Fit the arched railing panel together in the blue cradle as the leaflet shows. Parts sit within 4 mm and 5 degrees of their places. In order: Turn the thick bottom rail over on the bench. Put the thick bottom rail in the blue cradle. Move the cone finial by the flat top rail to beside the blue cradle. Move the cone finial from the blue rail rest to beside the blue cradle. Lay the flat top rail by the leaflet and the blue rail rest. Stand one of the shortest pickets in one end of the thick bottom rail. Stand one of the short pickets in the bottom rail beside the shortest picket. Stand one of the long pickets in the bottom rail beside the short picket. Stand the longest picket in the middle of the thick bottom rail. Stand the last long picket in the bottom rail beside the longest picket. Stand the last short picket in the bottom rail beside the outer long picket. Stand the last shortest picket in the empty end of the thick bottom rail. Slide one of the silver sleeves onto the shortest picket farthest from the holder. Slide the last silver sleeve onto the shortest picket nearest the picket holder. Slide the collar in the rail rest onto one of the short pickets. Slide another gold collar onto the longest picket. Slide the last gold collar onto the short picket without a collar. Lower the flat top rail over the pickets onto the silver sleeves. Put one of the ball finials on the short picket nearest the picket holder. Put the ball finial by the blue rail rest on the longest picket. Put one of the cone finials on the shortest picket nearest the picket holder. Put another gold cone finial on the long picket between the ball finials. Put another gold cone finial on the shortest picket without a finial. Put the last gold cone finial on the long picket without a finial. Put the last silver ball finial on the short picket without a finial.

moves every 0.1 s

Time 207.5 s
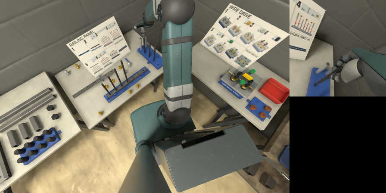C568 R497647436500600500480500598003t516537624i524556625m506555626e521548335

hold
R503500501
R506500503500501500500
R507500504
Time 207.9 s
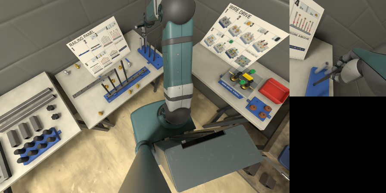C568 R498647437500600500481500598003t516537624i524555625m506555626e522548335

R506500504500501500500t499508498
R504500502500501500500
hold
hold
hold
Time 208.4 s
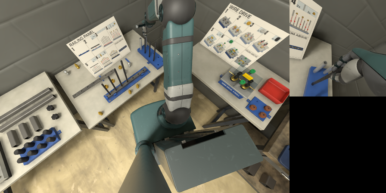C568 R500647438500600500482500598003t515537625i524555625m506555626e522548336

R500498500
R500497500
R500494500
R500490500t500510497
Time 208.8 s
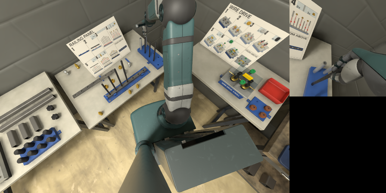C568 R500646437500600500482500598003t515537625i524555625m506555626e522548335

R500485500t500511496i499495498
R500481500t500512496m500493497
R499478499
R498477496
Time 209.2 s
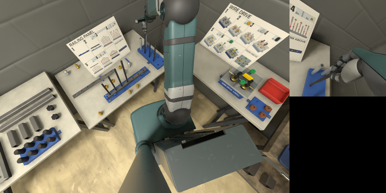C568 R499638437500600500482500598003t515537624i524555625m507555626e523546333

R496477492500499500500
R494478487500498500500
R491482480500497499500
R488486474500496499500
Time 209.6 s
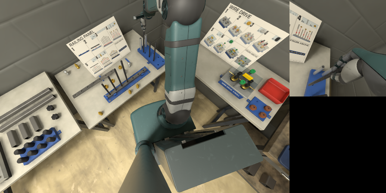C568 R497631431501600500479500598003t515537624i524555625m507555626e523541326

R485491467500495499500
R482494462500494499500
R479497456500493500500
R478499454500493500500
